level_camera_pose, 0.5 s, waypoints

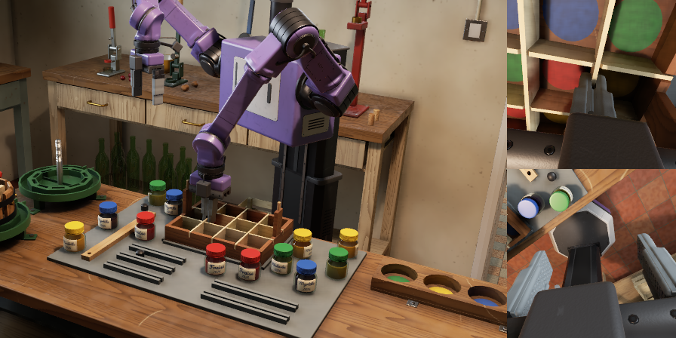R -266 483 1752, 0 100 0, -66 0 75, 94. L -73 738 1525, 0 100 0, -91 0 42, 3. Base. Camera 789, 2 36 93, 100 -6 0
R434621688500600500434500575094 L482685631500600500409500542003 B500500500

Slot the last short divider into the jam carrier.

R433621688 L482685631500600500409500542020
